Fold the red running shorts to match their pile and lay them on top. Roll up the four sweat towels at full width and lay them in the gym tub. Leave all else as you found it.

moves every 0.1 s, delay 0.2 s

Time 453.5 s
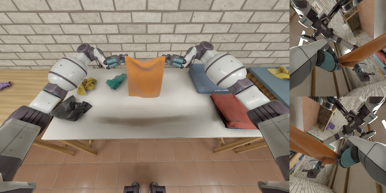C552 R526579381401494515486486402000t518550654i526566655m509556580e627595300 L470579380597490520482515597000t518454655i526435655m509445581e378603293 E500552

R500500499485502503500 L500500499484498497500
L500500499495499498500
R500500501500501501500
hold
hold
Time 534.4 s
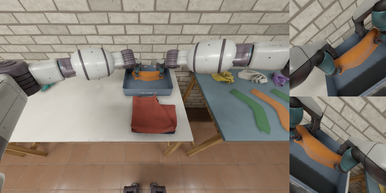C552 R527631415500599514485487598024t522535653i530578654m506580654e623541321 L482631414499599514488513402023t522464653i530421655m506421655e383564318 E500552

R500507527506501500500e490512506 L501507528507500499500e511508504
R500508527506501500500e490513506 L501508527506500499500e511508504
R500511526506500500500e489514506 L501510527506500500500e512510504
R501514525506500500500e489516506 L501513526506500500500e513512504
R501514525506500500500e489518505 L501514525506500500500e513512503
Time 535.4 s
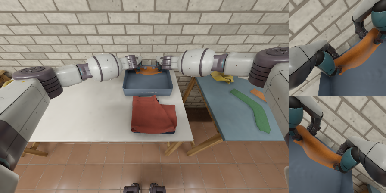C552 R527642444500594534485467593024t522535653i530578654m506580654e610555328 L482642444500594534487534407023t522464653i530421655m506421655e396573323 E500552

R500526513505500500500 L501526513505500499500
R501526508 L500526508504500500500
R500524503503500500500 L500523503504500500500
R500519496e498516497 L500519497
R500516491e502510496 L499516492
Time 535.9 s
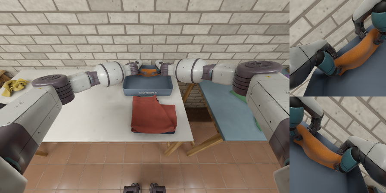C552 R527655452500591541485460590024t522535653i530578654m506580654e603568329 L483655451500591541486541410022t522464653i530421655m506423654e404583323 E500552

R500509490e505506495 L500511489
R500507489e505505495 L500507489
R500505490e505503497 L499505490
R500503493 L500503493
L500502497
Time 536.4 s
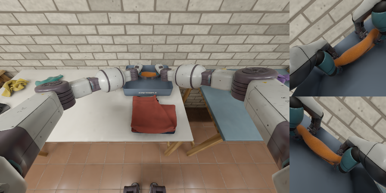C552 R527661447500591542486458590024t522535653i530578654m506580654e605574326 L482661447500590543486542410023t522464653i530421655m506421655e403589320 E500552

hold
R500501500
hold
hold
hold
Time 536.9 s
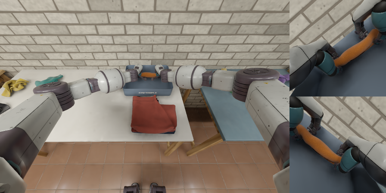C552 R527661446500591542486458590024t522535653i530578654m506580654e605574326 L482661446500590543486542410023t522464653i530421655m506421655e402590319 E500552

R500499501i500500501 L500500501t500499500
R501498501t500499500i500502500m500501500 L500499501499500500500t499500500i500499500m500499500
R501497501499500501500t500495500i500506500m500505500 L500497501498500500500t500504500i500495500m500495500
R500497501498500501500t500499500i500503499m500502500 L500496501498500500500t500501500i500498500m500498500
R500496501497500500500t500496500i500505500m500504500 L500497501497500500500t500504500i500496500m500495500
R500497501496500500500t500499500i500502500m500501500 L500498500496500500500t500501500i500499500m500499500e502488506
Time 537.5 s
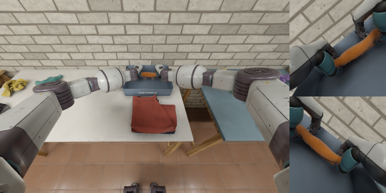C552 R527661446499591541486459590030t522533653i530582655m506583654e606573326 L482660446500591541486541410028t521466653i530418655m506418655e402589320 E500552

R500496501495500500500t500495500i500505500m500505500 L500497501495500500500t500504500i500496500m500495500e502486507
R500497501495500500500t500498500i500502500m500502500 L500496501495500500500t500501500i500499500m500499500
R500497500495500500500t500495500i500504500m500504500 L500498500495500500500t500504500i500497500m500496500
R500495500495500500500t500493500i500506500m500506500 L501495501495500500500t500506500i500494500m500494500
R500491499496500500500t500490500i500509500m500509500 L501491499496500501500t500509500i500491500m500491500
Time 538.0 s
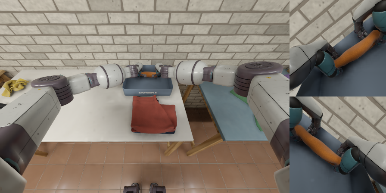C552 R527660446500594534486466593038t521529653i530587654m506587654e604568328 L482660446500594534487534407035t521469653i530414655m506414655e403584322 E500552

R500490497497500500500t500489500i500511500m500511500 L500489496497500501500t500511500i500489500m500490500
R500484494497500500500m500508500 L499483494498500500500t500511500i500490500m500490500
R500478491e508478500 L499478491497500500500
R500472487497500500500e511473499 L499473486496500500500
R501469482495500500500e515472497 L498469482496500500500
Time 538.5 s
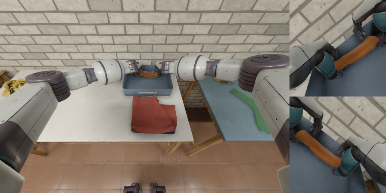C552 R527653444499596528486472595064t521516653i530600655m506600654e605562329 L483653444500596528486528405062t521483653i530401655m506401655e402578324 E500552

R503467476494500500500e518471494 L497468477495500500500e480477498
R504465473495500500500e520470491 L495465474494500500500e478475496
R507464470494500500500 L492464471494500500500e476475493
R510469467492499500500 L489470467493500501500e475478492
R512472467492499500500 L486473467492500501500e475479490
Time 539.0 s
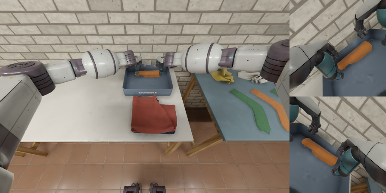C552 R529636432499598522486478597065t521515653i530601654m506601654e614547326 L481636432500598521487521403066t521485653i530399655m506398655e392568322 E500552

R514476467492500500500 L485476468491500500500e476480489
R514480469492500500500 L484480470492500500500e478482489
R514486472492500499500 L485486472492500500500
R512490477492500500500 L487490478493500500500
R509493483493500500500 L490493483494500500500
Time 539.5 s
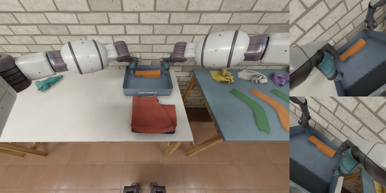C552 R536623414499600509485491599065t521515653i530601654m506601654e627534318 L474623414500600509487509401066t521485653i530399655m506398655e379557316 E500552

R507496489495500500500 L493496489495500501500
R504498494 L496497494496500500500
R502499497498500500500
hold
hold
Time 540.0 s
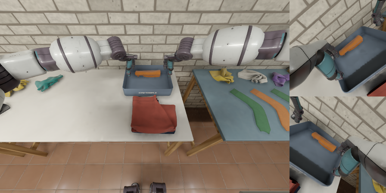C552 R540620407499600501485499599065t521515653i530601654m506601654e632530314 L470620407500600500487500401066t521485653i530399655m506398655e373554313 E500552

hold
hold
B500502500
B500504500
B500507500
B499509500
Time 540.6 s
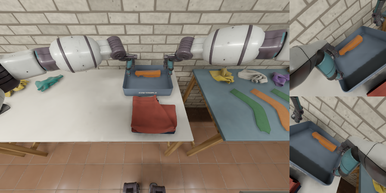C552 R540620407499600500485500599065t521515653i530601654m506601654e632530314 L470620407500600500487500401066t521485653i530399655m506398655e373554313 E500552

B499511500
B499513500
R500500500 B499515499
B499517499
B499519500
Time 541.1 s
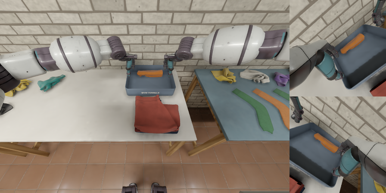C552 R540620407499600500485500599065t521515653i530601654m506601654e633530314 L470620407500600500487500401066t521485653i530399655m506398655e374554313 E500552

B499521500
B499523499
B498525499
B498527500
B498528500
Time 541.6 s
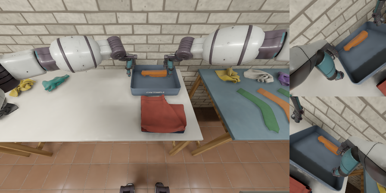C552 R540620407499600500485500599065t521515653i530601654m506601654e633530314 L470620407500600500487500401066t521485653i530399655m506398655e374554313 E500552

B499529499
B498531499
L500500500 B498533499
B498534499
B498535499
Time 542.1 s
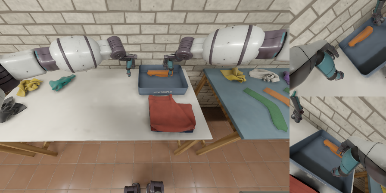C552 R540620407499600500485500599065t521515653i530601654m506601654e634530314 L470620406500600500487500401066t521485653i530399655m506398655e375554313 E500552

B498536500
B498537500
B498538499
B497539499
B497540499
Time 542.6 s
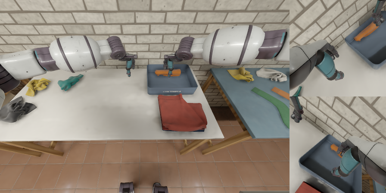C552 R540620407500600500485500599065t521515653i530601654m506601654e634530314 L470620406500600500487500401066t521485653i530399655m506398655e375554313 E500552

B498540499
B498540499
B497541499
B497541499
B498541499
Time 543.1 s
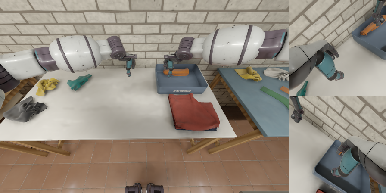C552 R540620407500600500485500599065t521515653i530601654m506601654e634530314 L470620406500600500487500401066t521485653i530399655m506398655e375554313 E500552

B498540500
B497540500
B497540499
B498540499
B498539499
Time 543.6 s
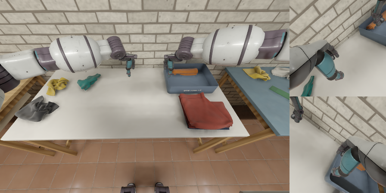C552 R540620407500600500485500599065t521515653i530601654m506601654e634530314 L470620406500600500487500401066t521485653i530399655m506398655e375554313 E500552

B498539499
B498538499
B498537499
B498535500
B498534500
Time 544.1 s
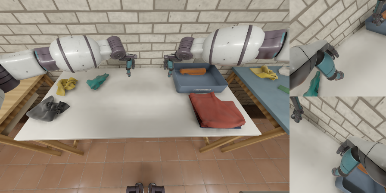C552 R540620407500600500485500599065t521515653i530601654m506601654e634530314 L470620406501600500487500401066t521485653i530399655m506398655e375554313 E500552

B498533499
B498532499
B498530499
B498529500
B498528500
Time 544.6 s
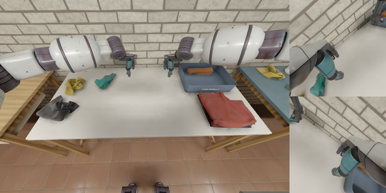C552 R540620407500600500485500599065t521515653i530601654m506601654e632530314 L470620406501600500487500401066t521485653i530399655m506398655e373554313 E500552

B498526499
B499523499
B499521500
B499520500
B499518499
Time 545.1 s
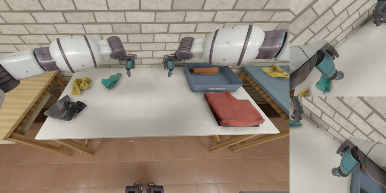C552 R540620407500600500485500599065t521515653i530601654m506601654e632530314 L470620406501600500487500401066t521485653i530399655m506398655e373554313 E500552

B499516499
B499514500
B499512500
B499510500
B499507500
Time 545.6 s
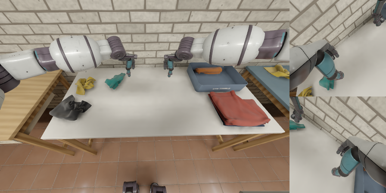C552 R540620407500600500485500599065t521515653i530601654m506601654e633530314 L470620406501600500487500401066t521485653i530399655m506398655e374554313 E500552

B500505500
hold
hold
hold
hold
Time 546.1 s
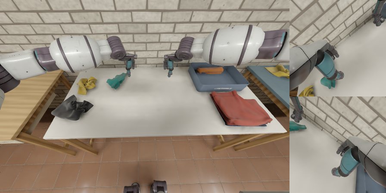C552 R540620407500600500485500599065t521515653i530601654m506601654e632530314 L470620406501600500487500401066t521485653i530399655m506398655e373554313 E500552

hold
hold
Rt500499500i500501500
Rt500494501i498507501m500490497
Rt500485501i496514501m501472482
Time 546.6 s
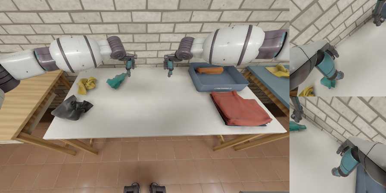C552 R540620407500600500485500599065t521515653i530601654m506601654e632530314 L470620406500600500487500401066t521485653i530399655m506398655e373554313 E500552

Rt500481501i493522500m502460459
Rt500479498i493521497m502466446
Rt501485498i496513497m502483464
Rt500491498
Rm500499493
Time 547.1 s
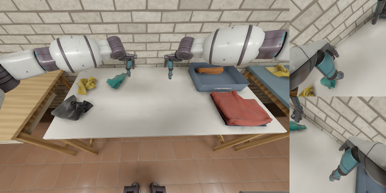C552 R540620407500600500485500599078t521492653i522625654m508556605e632530314 L470620406500600500487500401066t521485653i530399655m506398655e373554313 E500552

hold
L498500500500501500500
L493500502500503500500
L486500503500505500500t500499500i500501500m500501500
L479501505500507500500
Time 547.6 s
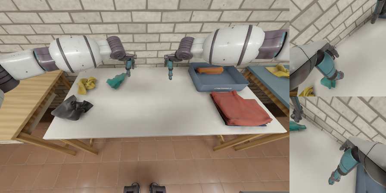C552 R540620407500600500485500599085t521486652i522629653m508554593e632530314 L470620406500600500486500401066t521485653i530399655m506398655e373554312 E500552

L473503507500510500500t500498500i500500499
L468505508500513500500t500494500i500502500m500502499
L464507509500515499500t500499500i500501500e482496484
L463508509500516499500t500498500i500502500
L465509510500516500500t501492500i500506500m500504500
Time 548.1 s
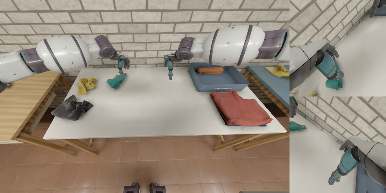C552 R540620407499600500485500599086t521486652i522629653m508554593e632530314 L456622409500600500468500405061t521482653i530400655m506400654e366553307 E500552

L467513509500515500500t500499500i500502500m500502500
L469514509500515500500t500495500i500503500m500502500
L470514509500516500500t500502500i499500500m500501500
L471516509500516500500t500501500i500501500m500499500
L472520509500514500500m500502500
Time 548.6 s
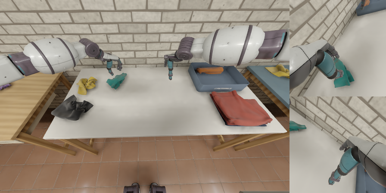C552 R540620407500600500485500599086t521486652i522629653m508554593e632530314 L438628414500600500441500419053t522478653i530404655m506403654e360555301 E500552

L474525509500513500500m500499500e506515503
L477530509500512500500t500496500i500502500m500501500e509516505
L481531508500510500500t500499500i500501500m500501500
L486529506500507500500
L489524504500506501500m500502500
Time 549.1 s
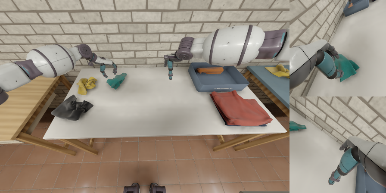C552 R540620407500600500485500599086t521486652i522629653m508554593e632530314 L424640418500600500423500437052t522478653i530406655m506404654e363562301 E500552

L492517502501504501500
L495511501501503500500
L498505500
L500502500
hold
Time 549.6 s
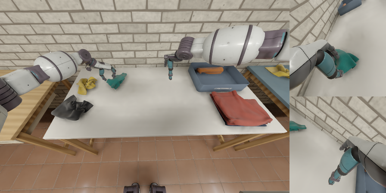C552 R540620407500600500485500599086t521486652i522629653m508554593e632530314 L419650420501600500417501444051t521478653i530406655m506406654e367570303 E500552

hold
L500506498
L500512497499500501500
L500515496
L501512496
L501510496e499501499
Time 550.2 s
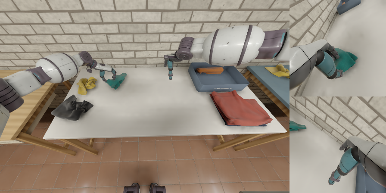C552 R540620407500600500485500599086t521486652i522629653m508554593e632530314 L419654419500600499417499444051t521478653i530406655m506406654e367571303 E500552

L501508498
L500504499
hold
hold
hold
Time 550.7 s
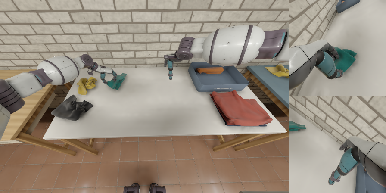C552 R540620407500600500485500599086t521486652i522629653m508554593e632530314 L420658417500600500417499444051t521478653i530406655m506406654e367573302 E500552

Lt500497500i500503500m500503500
Lt500495500i500505500m500504500
Li500505500m500504500
Lt500496500i500505500m500504500
Lt500496500i500504500m500504500
Lt500498499i500502499m500500501
Lt501488497i500508498m500503499
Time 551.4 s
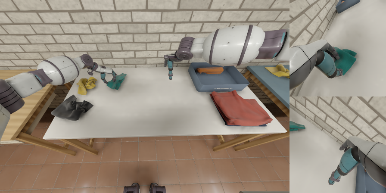C552 R540620407500600500485500599086t521486652i522629653m508554593e632530314 L420658417500600499417499444040t522473653i530412655m506411654e367573302 E500552

Lt500499500i500501500m500502500
Lt500493499i500504500m500503499
Lt499505502i500497502m500500501
Lt499500501i500501501m500503501
Lt499499501i500504501m500504501
Lt500495500i500506500m500505500
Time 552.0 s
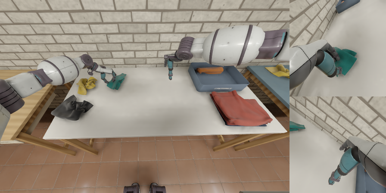C552 R540620407500600500485500599086t521486652i522629653m508554593e632530314 L420658417500600499417499444029t522466652i530417654m506415654e367573302 E500552

Lt500495500i500505500m500506500
Lt500495499i500505499m500503499
Lt501484495i500512496m500506497
Lt503474491i500518493m500509496
Lt500505501i500498501m500499501
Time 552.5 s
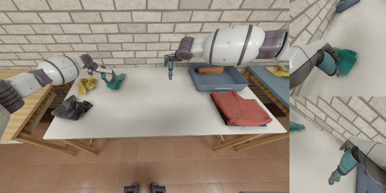C552 R540620407500600500485500599086t521486652i522629653m508554593e632530314 L420658417500600499417499444020t521462653i530423655m506421655e367573302 E500552

Lt500502501i500499501m500500501
Lt501491497i500508498m500503500
Lt499506502i500497501m500500501
Lt499506503i500497502m500501501
Lt499505503i500498502m500502501
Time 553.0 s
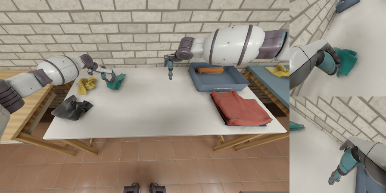C552 R540620407500600500485500599086t521486652i522629653m508554593e632530314 L420658417499600499417499444001t522451650i530432652m506426653e367573302 E500552

Lt500499501i500502501m500504500
Lt500496500i500504500m500504500
Lt500496500i500505500m500504500
Li500505500m500504500
Lt500497500i500505500m500505500
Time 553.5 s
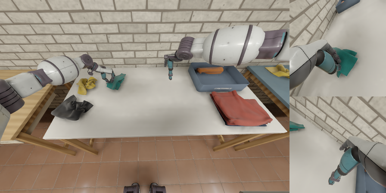C552 R540620407500600500485500599086t521486652i522629653m508554593e632530314 L420658417499600499417499444003t521454653i530431655m506430654e367573302 E500552

Lt500497500i500505499m500505500
Lt500496500m500505500
Lm500505500
Lt500495500
Lt500494499
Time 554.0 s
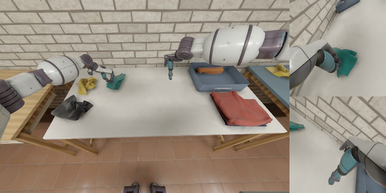C552 R540620407500600500485500599086t521486652i522629653m508554593e632530314 L420658417499600499417499444000t521452653i530437655m506437654e367573302 E500552

hold
Lt502482493i499512495m501506497
Lt504471488i498520492m501510495
Lt504467485i498523490m501511494
hold
Li493517491
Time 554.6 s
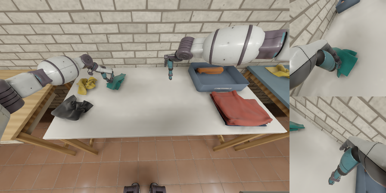C552 R540620407500600500485500599086t521486652i522629653m508554593e632530314 L420658417499600499417499444000t521447653i533437655m506441654e367573302 E500552

Li496520491
Li497521490
hold
hold
L500498500500498500500t507476489i499520491m502507496
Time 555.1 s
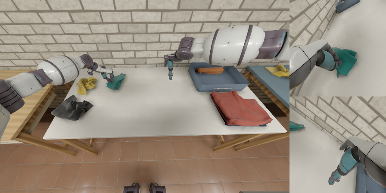C552 R540620407500600500485500599086t521486652i522629653m508554593e632530314 L420658417499600499417499444000t518443652i530438655m505441654e367573302 E500552

L500495500501497499500t505487495i499512495m502503497
L500493500501496499500t504503501i500499499m501495500
L500493500501495499500t503505502i500499500
L500494500501494499500t502508502i500497500m500494501
L500496500501493499500t502507502i500500499m500497501
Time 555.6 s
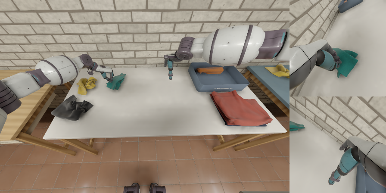C552 R540620407500600500485500599086t521486652i522629653m508554593e632530314 L420656417500600500420501440000t519443652i530435655m506438654e366572301 E500552

L502498500502492498500t502510502i500497499m500494501
L503500500502492498500t502508502i500499500m500496501
L505501500501492499500t501509501i500497500m500494501
L507500501502492498500t500503500i500499500m500498500
L507500501502492498500t500505500i500496500m500495500
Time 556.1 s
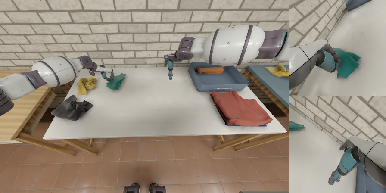C552 R540620407500600500485500599086t521486652i522629653m508554593e632530314 L421654418503600503431504428000t521452653i530432655m506432655e362570298 E500552

L505501500501492499500t501501500i499499500m500499500e496493498
L504500500502491499500t501504500i499496500m500496500e496491499
L502500500502491498500t500501500i500499500m500499500
L501502500502492498500t500505500i500495500m500496500
L501504499501492499500t500501500i500499500m500499500
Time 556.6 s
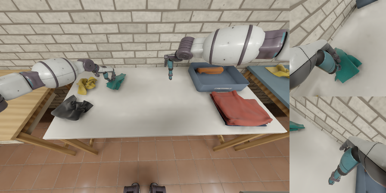C552 R540620407499600500485500599086t521486652i522629653m508554593e632530314 L424655418505600507443508418009t521457653i530428655m506427655e360567297 E500552

L501506499501492500500t500504500i500496500m500496500
L501506500501493500500t500506500i500494500m500494500
Lt500510500i500490500m500490500
Lt500511500i500489500m500489500
Lt500512500i500486500m500489500
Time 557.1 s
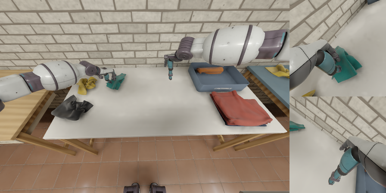C552 R540620407500600500485500599086t521486652i522629653m508554593e632530314 L424657418505599509454510412023t521464653i530421655m505420655e360567296 E500552

Lt500511500i500487500m500489500
Lt500511500i500488500m500489500
Lt500508500i500494500
L500502500i500497500
L500505501
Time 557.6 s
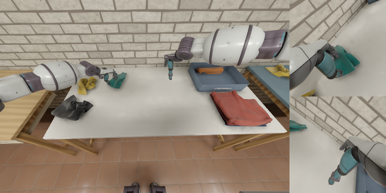C552 R540620407500600500485500599086t521486652i522629653m508554593e632530314 L424657418505599509454510412055t521479653i530403655m505404655e360567296 E500552

L500506501
L500506501
L500506500e501499502
L500506500
L500506501
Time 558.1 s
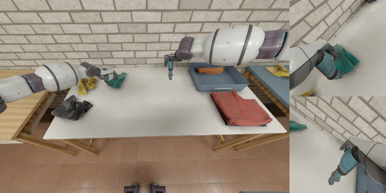C552 R540620407500600500485500599086t521486652i522629653m508554593e632530314 L424660418505599509454510412060t521482653i530402655m505402655e360568296 E500552

L500506501i500499500
L500507500
L500499500
L500498500500500500500
hold
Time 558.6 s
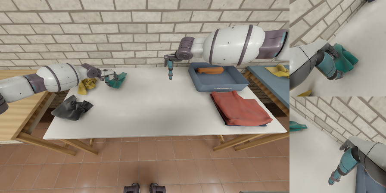C552 R540620407500600500485500599086t521486652i522629653m508554593e632530314 L424662419505599510454511412060t521482653i530402654m505402655e361569297 E500552

hold
hold
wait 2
L500502500
hold
L500503500i500499501
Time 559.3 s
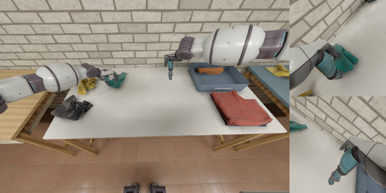C552 R540620407500600500485500599086t521486652i522629653m508554593e632530314 L424661419505599510454511412060t521482653i530402654m505402655e361568297 E500552

Lt500497500i500502500m500503500
Lt500498500i500501500m500501500
L500503501t501485498i500509499m500505499
Lt502473495i500517497m501509498
Lt503469493i500521496m501511497
